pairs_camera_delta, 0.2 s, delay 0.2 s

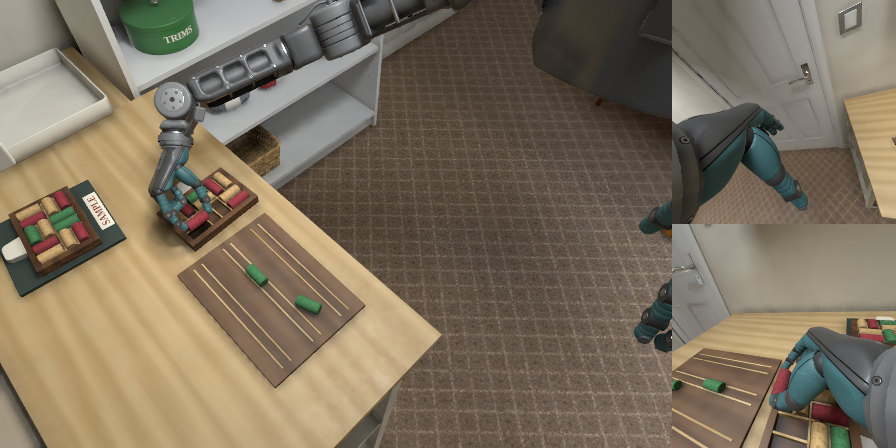R -279 -14 928, 48 81 33, -68 58 -44, 27, tips 15 16 125, 15 73 125, 6 43 66, -10 41 58. L 276 44 412, -12 56 82, 35 -75 56, 96, tips 15 12 123, 21 -106 124, 4 -106 125, -13 -107 122. Base. Camera 817, -1 -58 -82

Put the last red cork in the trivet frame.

R: position x=-3 y=+4 z=+18 rotation rx=+0.5 ry=-0.3 rz=-1.1 grip=-15 thumb thumb_x=+0 thumb_y=+11 thumb_z=-2 index index_x=+1 index_y=-11 index_z=-2 middle middle_x=+0 middle_y=+1 middle_z=-3 ring ring_x=+0 ring_y=+1 ring_z=-1 | L: position x=+0 y=+0 z=+0 rotation rx=+0.0 ry=+0.0 rz=+0.0 | base forward=+0 left=+0 turn_left=+0.0
